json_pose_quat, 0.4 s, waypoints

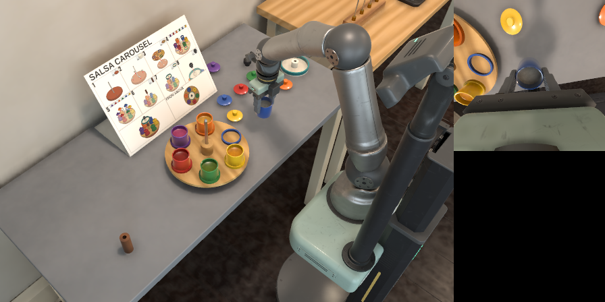R 445 -63 116, 0 0 -100, -13 -99 0, 52. Base. Camera -180 816 1203, 42 -47 -78, -74 -67 0
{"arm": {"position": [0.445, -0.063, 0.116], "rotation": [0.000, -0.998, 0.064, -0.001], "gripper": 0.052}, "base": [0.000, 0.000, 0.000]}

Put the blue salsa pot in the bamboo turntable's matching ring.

{"arm": {"position": [0.461, 0.032, 0.131], "rotation": [-0.002, -0.999, -0.043, -0.002], "gripper": 0.041}}
